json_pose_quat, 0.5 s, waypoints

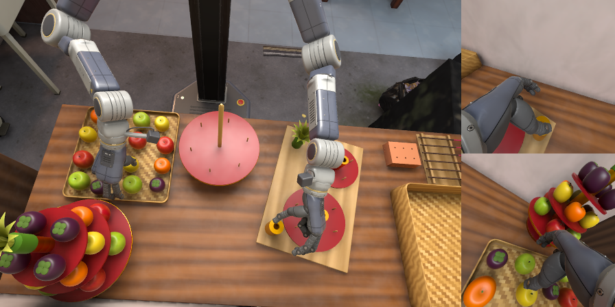R 634 -176 92, 0 -1 -100, 97 -25 0, 85, tips 15 -3 124, 24 96 126, 6 97 125, -10 40 66, -21 40 60. L 759 280 116, 39 -55 -74, -81 -58 0, 76, tips 15 -2 125, 24 -92 126, 6 -92 125, -10 -40 66, -22 -39 60. Base. Camera 820 94 809, -37 3 -93, -6 100 6
{"right": {"position": [0.634, -0.176, 0.092], "rotation": [0.002, 0.789, 0.614, -0.002], "gripper": 0.085, "thumb": [0.015, -0.003, 0.124], "index": [0.024, 0.096, 0.126], "middle": [0.006, 0.097, 0.125], "ring": [-0.010, 0.040, 0.066], "little": [-0.021, 0.040, 0.060]}, "left": {"position": [0.759, 0.280, 0.116], "rotation": [0.165, 0.830, -0.428, 0.319], "gripper": 0.076, "thumb": [0.015, -0.002, 0.125], "index": [0.024, -0.092, 0.126], "middle": [0.006, -0.092, 0.125], "ring": [-0.010, -0.040, 0.066], "little": [-0.022, -0.039, 0.060]}, "base": [0.000, 0.000, 0.000]}

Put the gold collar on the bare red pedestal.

{"right": {"position": [0.635, -0.176, 0.092], "index": [0.024, 0.097, 0.126], "ring": [-0.010, 0.040, 0.065]}, "left": {"position": [0.740, 0.268, 0.120], "rotation": [0.176, 0.815, -0.455, 0.313], "thumb": [0.015, -0.001, 0.125], "ring": [-0.010, -0.040, 0.065], "little": [-0.021, -0.040, 0.059]}}
